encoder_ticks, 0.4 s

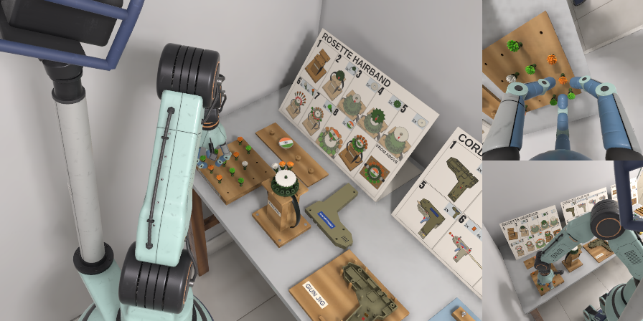R joints -48 30 108 -11 37 -69, 298 356 876, -1 -1 -100, -58 82 0, 27, tips 0 -21 146, 18 11 146, -18 11 146. Torso joints 261. Base. Camera -145 -451 1959, 36 53 -76, 83 -56 0
1502,2393,3275,1927,2469,1261,27,0,-21,146,18,11,146,-18,11,146,261,0,0,2048

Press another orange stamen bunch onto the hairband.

1504,2399,3277,1927,2458,1261,27,0,-21,146,19,11,146,-18,10,146,261,0,0,2048
